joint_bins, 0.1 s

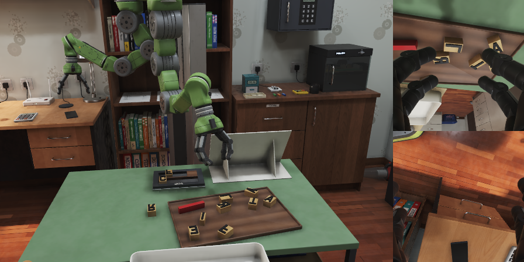R joints 39 -37 85 72 113 165 77, 360 -387 207, 10 8 -99, 99 -13 9, 126, tips 18 -74 147, 18 74 147, -18 74 147, -18 -74 147. L joints 81 -16 33 103 134 119 49, 122 616 135, -3 40 -91, -99 11 8, 50, tips 18 33 147, 18 -33 147, -18 -33 146, -18 33 147. Torso joints 748. Base. Camera 708 1471 619, -48 -81 -35, -85 52 -2

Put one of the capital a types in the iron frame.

128 128 128 128 128 128 128 255 128 128 128 128 128 128 128 128 128 128 128 128 126 137 132 110 112 132 101 100 128 128 128 128 128 128 128 128 128 128 128 128 128 128 128 128
